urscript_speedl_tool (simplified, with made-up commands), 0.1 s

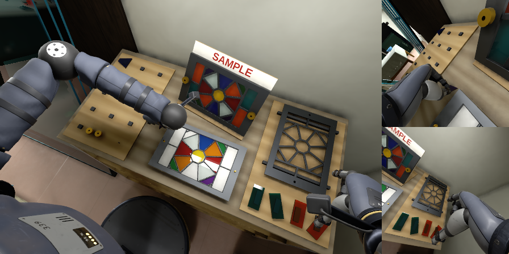R 278 459 47, 0 100 0, 54 0 84, 72, tips 15 -12 123, 15 106 124, 6 44 74, -10 40 66, -21 39 60. L -124 687 344, 0 100 0, 71 0 -70, 0, tips 15 -41 125, 16 -54 126, 7 -44 66, -10 -41 57, -21 -40 52. Base. Camera 708, -2 91 42, 100 3 0

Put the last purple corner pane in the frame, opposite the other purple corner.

right: speedl(in_tool([0.000, 0.000, 0.000, 0.00, 0.00, 0.00]), a=5)
right: rq_move(65)
right: set_thumb([0.000, 0.000, 0.000])
right: set_index([0.000, 0.000, 0.000])
right: set_middle([0.000, 0.000, 0.000])
right: set_ring([0.000, 0.000, 0.000])
right: set_little([0.000, 0.000, 0.000])
left: speedl(in_tool([-0.001, 0.000, -0.017, 0.00, 0.00, 0.00]), a=5)
left: rq_move(255)
left: set_thumb([0.000, 0.000, 0.000])
left: set_index([0.000, 0.000, 0.000])
left: set_middle([0.000, 0.000, 0.000])
left: set_ring([-0.004, -0.009, -0.011])
left: set_little([0.000, 0.000, 0.000])
set_base([0.000, 0.000, 0.00])
